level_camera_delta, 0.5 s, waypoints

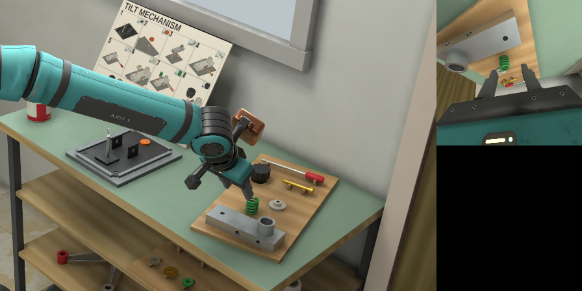R 130 872 1367, 34 84 42, -76 -1 64, 50. Camera 962, 5 49 87, 100 -10 0

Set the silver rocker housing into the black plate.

R564496418500513499500
